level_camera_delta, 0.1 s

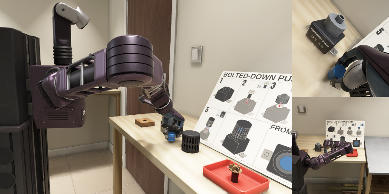R 100 251 699, 0 100 0, 82 0 57, 24, tips 13 21 104, 20 57 106, 5 58 105, -8 34 52, -18 34 47. Base. Camera 1128, 0 16 99, 100 -3 0

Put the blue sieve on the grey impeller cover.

R501472507500500500485t502520494i498488497m500490496r500500499l500499499 B500500500
